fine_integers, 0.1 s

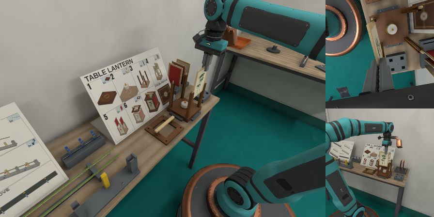R 435 -54 1044, 0 -1 -100, 99 15 0, 2. Base. Camera 82 524 1372, 54 -53 -66, -66 -75 6
43545,-5368,104417,20461,23748,-29,220,0,0,0

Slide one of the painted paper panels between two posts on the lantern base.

43524,-5384,99611,20445,23730,-25,0,4,6,1
